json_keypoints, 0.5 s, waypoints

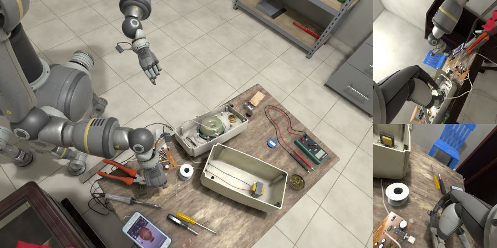R 646 -323 55, 4 22 -98, 53 -83 -16, 1, tips 14 29 90, 16 47 91, 6 38 53, -8 35 47, -18 35 43. L 553 6 165, 46 -24 -85, -34 84 -42, 8, tips 13 -24 105, 13 -54 105, 5 -36 63, -8 -34 55, -18 -33 50. Camera 669 -588 853, 4 53 -85, 98 13 12
{"right": {"points": [641.1, -348.8, 171.9, 640.1, -314.2, 56.6, 651.2, -331.7, 53.1], "thumb": [14.5, 28.8, 90.2], "index": [15.7, 47.0, 91.5], "middle": [5.6, 37.7, 52.6], "ring": [-8.1, 35.5, 47.0], "little": [-18.3, 35.0, 42.6]}, "left": {"points": [497.9, 35.1, 267.1, 548.6, 18.2, 158.7, 558.2, -5.6, 170.6], "thumb": [12.7, -24.2, 104.6], "index": [13.1, -53.9, 105.1], "middle": [4.9, -36.4, 62.7], "ring": [-8.3, -33.7, 55.5], "little": [-17.9, -32.9, 50.2]}}

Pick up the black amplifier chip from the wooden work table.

{"right": {"points": [624.7, -344.9, 175.2, 617.8, -285.2, 70.8, 632.8, -297.1, 65.0], "thumb": [14.7, 33.1, 88.4], "index": [16.5, 42.7, 89.8], "middle": [5.6, 37.5, 53.0], "ring": [-8.2, 34.9, 47.4], "little": [-18.1, 35.0, 42.5]}, "left": {"points": [495.0, 27.8, 268.0, 545.5, 11.1, 159.5, 555.3, -13.0, 171.6], "thumb": [13.2, -24.4, 104.5], "index": [12.9, -54.3, 105.1], "middle": [4.9, -36.2, 62.6], "ring": [-8.3, -33.8, 56.0], "little": [-17.6, -32.2, 50.2]}}
